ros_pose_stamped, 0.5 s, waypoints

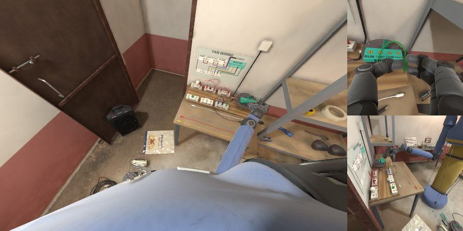R 659 -763 965, 61 -64 -46, -61 -76 24, 3, tips 0 -14 159, 15 11 160, -15 13 160. Base. Camera 124 -11 1735, 53 -4 -84, -8 -100 0
pose: {position: {x: 0.6589, y: -0.7631, z: 0.9653}, orientation: {x: 0.825, y: -0.223, z: 0.445, w: 0.269}}
gripper: {position: 0.0033}
thumb: {thumb_x: 0.0000, thumb_y: -0.0139, thumb_z: 0.1585}
index: {index_x: 0.0152, index_y: 0.0108, index_z: 0.1600}
middle: {middle_x: -0.0152, middle_y: 0.0131, middle_z: 0.1604}
base: {forward: 0.0000, left: 0.0000, turn_left: 0.000}

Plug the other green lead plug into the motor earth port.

pose: {position: {x: 0.7240, y: -0.8001, z: 0.9506}, orientation: {x: 0.714, y: -0.206, z: 0.640, w: 0.195}}
gripper: {position: 0.0002}
thumb: {thumb_x: 0.0000, thumb_y: -0.0068, thumb_z: 0.1545}
index: {index_x: 0.0152, index_y: 0.0054, index_z: 0.1570}
middle: {middle_x: -0.0152, middle_y: 0.0062, middle_z: 0.1564}
base: {forward: 0.0000, left: 0.0001, turn_left: 0.000}
